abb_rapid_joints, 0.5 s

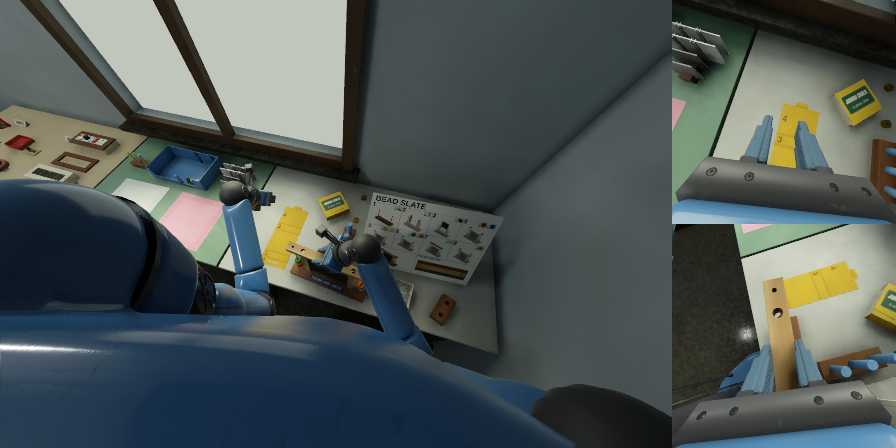R joints -44 0 118 22 -89 145, 335 146 195, 6 58 -81, 99 -11 0, 31. L joints 32 2 114 15 -85 156, 507 412 187, 57 5 -82, 9 -100 0, 33. Torso joints 739. Base. Camera 94 19 868, 48 14 -87, 29 -96 0
T_ROB_R: MoveAbsJ [-43.7,-0.2,118.1,22.3,-88.8,145.1], vmax, fine, tool0;
T_ROB_R: g_MoveTo 30.9;
T_ROB_L: MoveAbsJ [31.7,2.4,114.1,14.9,-84.9,156.1], vmax, fine, tool0;
T_ROB_L: g_MoveTo 32.7;
Set_torso [739.0];
Set_base [0.0,0.0,0.0];

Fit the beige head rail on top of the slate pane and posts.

T_ROB_R: MoveAbsJ [-43.8,-0.9,116.5,22.3,-86.7,144.3], vmax, fine, tool0;
T_ROB_R: g_MoveTo 0.0;
Set_base [0.0,0.1,0.0];
